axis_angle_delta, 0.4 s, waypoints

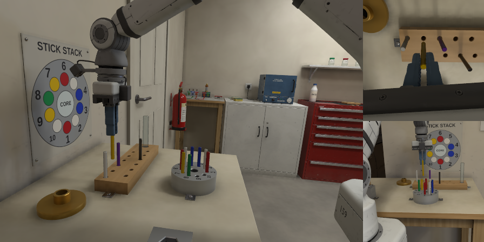R 704 -37 141, 0 -1 -100, 23 -97 1, 8. Camera 398 442 283, 25 -95 -20, -96 -26 5

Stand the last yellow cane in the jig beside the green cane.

position: -3.7 -0.5 5.2; rotation: 0.65 0.09 -0.75 0.9; gripper: 0.0
